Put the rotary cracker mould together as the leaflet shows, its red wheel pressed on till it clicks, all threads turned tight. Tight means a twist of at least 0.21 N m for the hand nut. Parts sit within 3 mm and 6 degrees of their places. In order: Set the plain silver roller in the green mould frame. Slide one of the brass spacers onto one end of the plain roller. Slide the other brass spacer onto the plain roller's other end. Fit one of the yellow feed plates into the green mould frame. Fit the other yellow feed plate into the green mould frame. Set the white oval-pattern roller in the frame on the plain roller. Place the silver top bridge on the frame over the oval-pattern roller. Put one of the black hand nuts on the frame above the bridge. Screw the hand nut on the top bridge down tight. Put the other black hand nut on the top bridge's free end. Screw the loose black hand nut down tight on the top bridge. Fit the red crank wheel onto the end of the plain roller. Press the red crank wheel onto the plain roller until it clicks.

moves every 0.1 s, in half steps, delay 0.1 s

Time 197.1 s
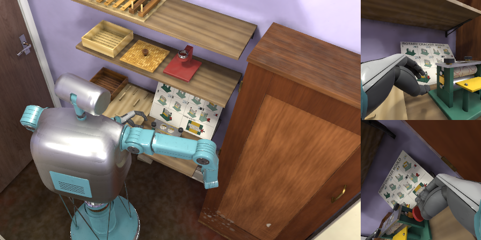C551 R545851491431499572569526567000t521545581i518548624m506544574e543780435 L470859535583555495462550422030t515476624i521431626m504431625e350856504

hold
hold
hold
hold
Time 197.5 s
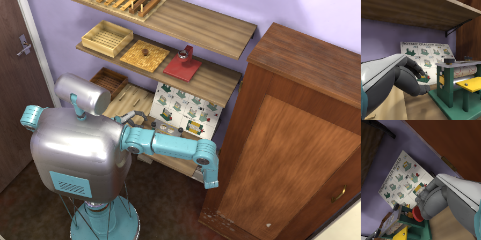C551 R545851491430499572569526567000t521545581i518548624m506544574e543780435 L470859535583555495462550422030t515476624i521431626m504431625e350856504

hold
hold
hold
hold
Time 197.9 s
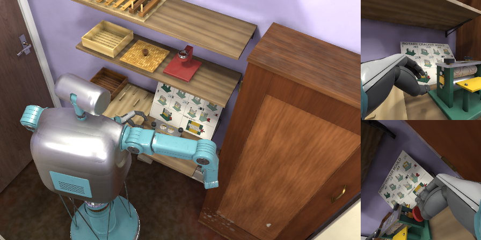C551 R545851491430499572569526567000t521545581i518548624m506544574e543780435 L470859535583555495462550422030t515476624i521431626m504431625e350856504

done
